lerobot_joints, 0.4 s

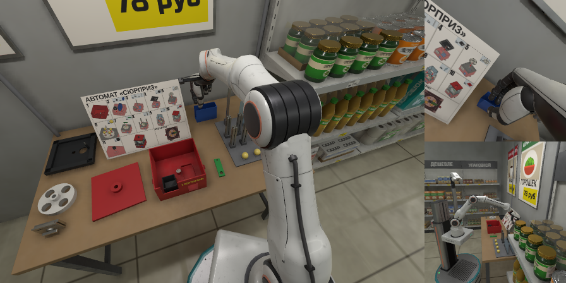R joints -28 34 76 -7 39 -15, 717 377 156, -2 0 -100, 86 51 -2, 15, tips 21 48 177, 34 84 178, 9 84 178, -14 57 94, -30 55 85. Torso joints 428. Base. Camera 17 173 722, 63 12 -77, 19 -98 0
{"j1.pos": -27.6, "j2.pos": 33.5, "j3.pos": 76.4, "j4.pos": -6.7, "j5.pos": 39.3, "j6.pos": -15.1, "grip.pos": 11, "thumb_x.pos": 21.0, "thumb_y.pos": 48.5, "thumb_z.pos": 176.5, "index_x.pos": 33.6, "index_y.pos": 84.4, "index_z.pos": 178.3, "middle_x.pos": 8.9, "middle_y.pos": 84.3, "middle_z.pos": 177.6, "ring_x.pos": -14.0, "ring_y.pos": 56.8, "ring_z.pos": 93.8, "little_x.pos": -30.0, "little_y.pos": 55.4, "little_z.pos": 84.6, "t1.pos": 428.2, "forward.pos": 0.0, "left.pos": 0.0, "turn_left.pos": 0.0}

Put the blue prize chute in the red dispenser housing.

{"j1.pos": -23.5, "j2.pos": 48.9, "j3.pos": 56.0, "j4.pos": -4.9, "j5.pos": 44.8, "j6.pos": -22.6, "grip.pos": 11, "thumb_x.pos": 21.1, "thumb_y.pos": 48.4, "thumb_z.pos": 176.5, "index_x.pos": 33.6, "index_y.pos": 84.4, "index_z.pos": 178.2, "middle_x.pos": 8.9, "middle_y.pos": 84.4, "middle_z.pos": 177.6, "ring_x.pos": -14.1, "ring_y.pos": 57.1, "ring_z.pos": 93.5, "little_x.pos": -29.6, "little_y.pos": 55.3, "little_z.pos": 84.5, "t1.pos": 428.3, "forward.pos": 0.0, "left.pos": 0.0, "turn_left.pos": 0.0}
